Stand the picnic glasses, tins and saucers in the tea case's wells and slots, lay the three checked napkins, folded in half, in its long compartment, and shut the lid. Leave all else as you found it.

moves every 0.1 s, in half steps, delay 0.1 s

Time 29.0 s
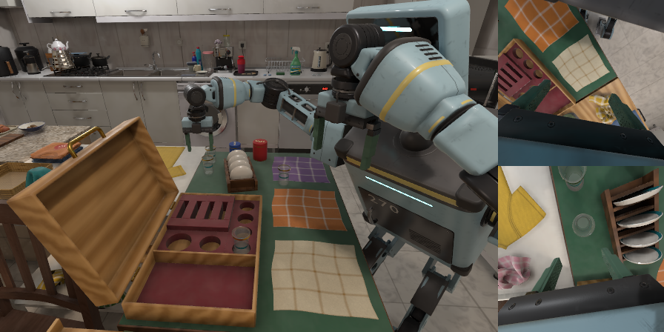C527 R453611503501600501600499502075e525560525 L548561384499600500559501419110e587544329

R508496529499508502500e517494511
R509496527499508502500e515494510
R508498524500506500500e514494508
R507500520500504500500e510496506
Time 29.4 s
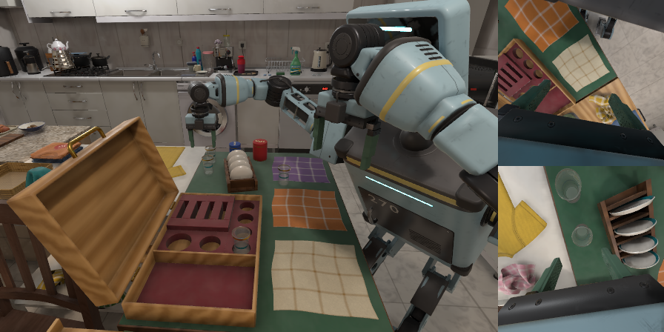C527 R455610510500600500600500496075e529558527 L548561384499600500559501419110e587543329

R506498517500504500500e510498506
R506498513500504500500e509496504
R503500510
R502500505500502500500
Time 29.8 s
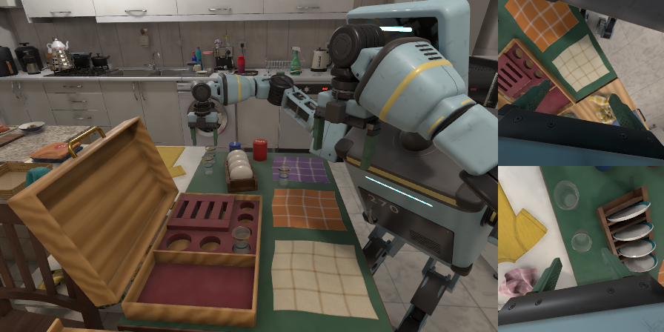C527 R456610513500600500600500493075e531558529 L548561384499600500559501419110e587544328

hold
hold
hold
R500506500
R499514502
